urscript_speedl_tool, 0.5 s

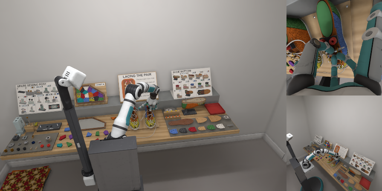R 16 1076 1485, -19 97 16, 46 23 -85, 13, tips 0 -15 133, 110 -36 132, 8 12 133, -8 12 133, -110 -36 132. Base. Camera 1203, -3 53 85, 100 5 0

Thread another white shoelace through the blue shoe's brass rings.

speedl(in_tool([0.021, 0.007, -0.032, 0.32, -0.25, -0.03]), a=5)
rq_move(233)
set_thumb([0.000, 0.000, 0.000])
set_index([0.000, 0.000, 0.000])
set_middle([0.000, 0.000, 0.000])
set_ring([0.000, 0.000, 0.000])
set_little([-0.002, -0.001, -0.002])
set_base([0.000, 0.000, 0.000])
